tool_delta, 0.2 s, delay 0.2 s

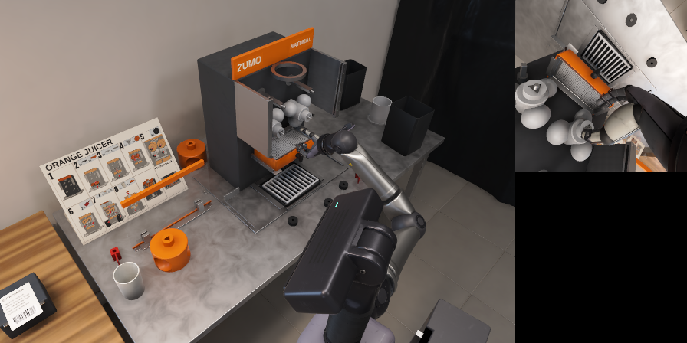R 140 752 983, -60 -2 80, -6 100 -3, 49, tips 12 9 104, 20 70 105, 5 70 105, -8 34 55. Base. Camera 1775, 0 68 74, 100 0 0

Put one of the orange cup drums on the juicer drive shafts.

R500500500500500500500t500500500i500500500m500500500r500500499 B494566502
